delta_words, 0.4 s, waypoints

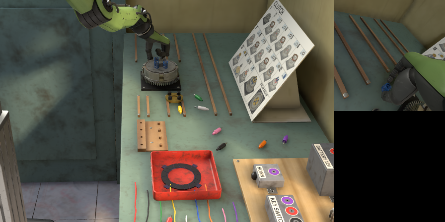R -15 789 1639, -1 100 0, 84 1 54, 12, tips 15 28 124, 16 67 126, 6 43 74, -10 40 66. Base. Camera 814, 2 53 85, 100 -3 0

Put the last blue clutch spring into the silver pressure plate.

R right 1 down 2 near 1 tipaway 0 close 4t500504500i500495500m500500500r500500500 B500500500
